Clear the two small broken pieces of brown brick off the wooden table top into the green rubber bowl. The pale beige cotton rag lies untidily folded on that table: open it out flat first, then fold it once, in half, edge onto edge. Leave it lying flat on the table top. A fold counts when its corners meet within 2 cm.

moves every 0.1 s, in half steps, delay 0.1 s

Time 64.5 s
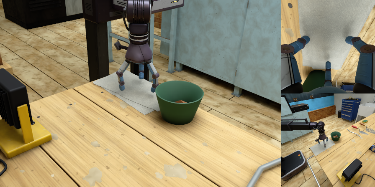C529 R499622484501600502595498532100t500440647i549529647m451528647e499560507

R493500472500548500500t500504500i497498500m503498500
R493500472501546498500t500499500i504503500m496503500
R493500470503546500500
R494500471503546500500
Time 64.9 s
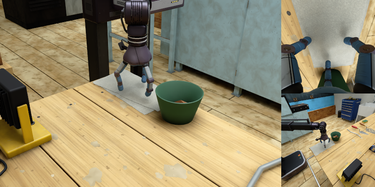C529 R497622479502600502600498505094t500443647i547527647m453527647e498560502

R494500471502546501500
R495500474502544501500
R495500476500538500500
R496500482501528498500
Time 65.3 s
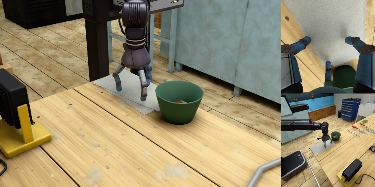C529 R496622474502600502598499479097t500443647i549529647m451529647e497560497

R498500489500518500500
hold
hold
R500500500500500500500
